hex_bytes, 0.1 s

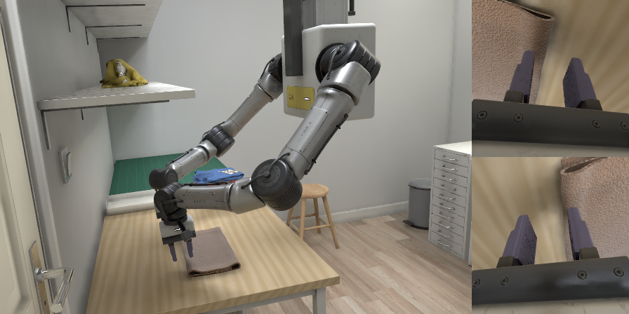R -248 512 1252, 9 100 3, 96 -9 25, 39. L -189 511 1046, 8 100 2, -97 9 -25, 37. Base. Camera 576, -1 22 98, 100 6 0

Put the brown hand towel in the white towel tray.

7EF8507BE8438028009497E27B77B97BD7F28018B8800800800
